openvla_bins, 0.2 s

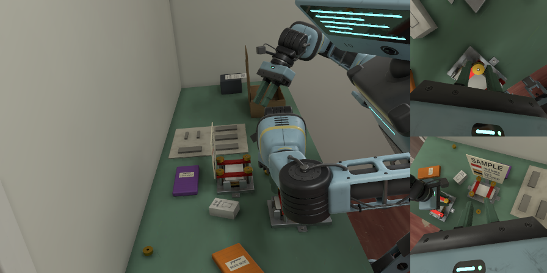R 174 -110 1206, -47 88 4, -53 -32 79, 26. L 214 141 1098, 11 89 44, 88 -30 37, 32. Base. Camera 1506, -11 -90 -43

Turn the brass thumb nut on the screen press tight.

128 128 128 128 128 128 60 128 128 128 116 47 88 74 128 128 128
